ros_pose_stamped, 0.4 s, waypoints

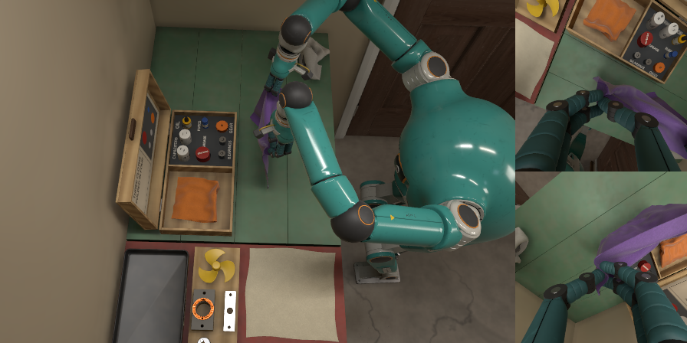R 536 -176 1007, 14 0 -99, 47 88 6, 0, tips 0 -4 141, 12 6 144, -12 5 144. L 540 19 1007, 14 0 -99, 41 -91 6, 0, tips 0 4 142, 12 -5 144, -12 -3 143. Base. Camera 620 637 2126, -3 -44 -90, -100 -1 4
right_pose: {position: {x: 0.5357, y: -0.1759, z: 1.0069}, orientation: {x: 0.243, y: 0.968, z: 0.016, w: 0.068}}
right_gripper: {position: 0.0000}
right_thumb: {thumb_x: 0.0000, thumb_y: -0.0036, thumb_z: 0.1410}
right_index: {index_x: 0.0115, index_y: 0.0061, index_z: 0.1436}
right_middle: {middle_x: -0.0115, middle_y: 0.0045, middle_z: 0.1438}
left_pose: {position: {x: 0.5395, y: 0.0189, z: 1.0071}, orientation: {x: 0.975, y: 0.211, z: 0.067, w: 0.014}}
left_gripper: {position: 0.0000}
left_thumb: {thumb_x: 0.0000, thumb_y: 0.0045, thumb_z: 0.1420}
left_index: {index_x: 0.0115, index_y: -0.0049, index_z: 0.1440}
left_middle: {middle_x: -0.0115, middle_y: -0.0030, middle_z: 0.1431}
base: {forward: 0.0000, left: 0.0000, turn_left: 0.000}

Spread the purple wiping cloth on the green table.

right_pose: {position: {x: 0.5653, y: -0.1455, z: 1.0369}, orientation: {x: 0.261, y: 0.960, z: 0.024, w: 0.101}}
right_thumb: {thumb_x: 0.0000, thumb_y: 0.0181, thumb_z: 0.1263}
right_index: {index_x: 0.0115, index_y: -0.0129, index_z: 0.1335}
right_middle: {middle_x: -0.0115, middle_y: -0.0137, middle_z: 0.1335}
left_pose: {position: {x: 0.5691, y: 0.0493, z: 1.0371}, orientation: {x: 0.972, y: 0.210, z: 0.103, w: 0.018}}
left_thumb: {thumb_x: 0.0000, thumb_y: -0.0194, thumb_z: 0.1262}
left_index: {index_x: 0.0115, index_y: 0.0149, index_z: 0.1330}
left_middle: {middle_x: -0.0115, middle_y: 0.0138, middle_z: 0.1339}
base: {forward: 0.0005, left: 0.0002, turn_left: 0.000}
